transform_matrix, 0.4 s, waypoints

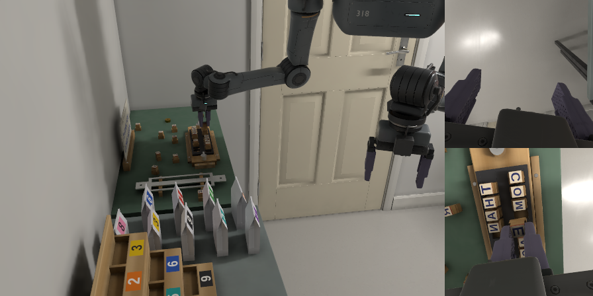R 27 -608 99, -18 -9 -98, -47 88 0, 17. L 565 29 291, 0 0 -100, 0 -100 0, 94. Base. Camera 1365 -96 773, -83 -27 -48, -30 95 -2
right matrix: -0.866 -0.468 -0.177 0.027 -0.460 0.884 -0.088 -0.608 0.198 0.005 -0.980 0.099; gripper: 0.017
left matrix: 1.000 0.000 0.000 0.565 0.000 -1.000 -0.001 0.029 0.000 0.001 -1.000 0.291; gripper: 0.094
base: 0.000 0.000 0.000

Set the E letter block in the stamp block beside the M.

right matrix: -0.890 -0.418 -0.181 0.022 -0.410 0.909 -0.082 -0.607 0.198 0.001 -0.980 0.097; gripper: 0.009
left matrix: 1.000 0.000 0.000 0.565 0.000 -1.000 0.000 0.029 0.000 0.000 -1.000 0.291
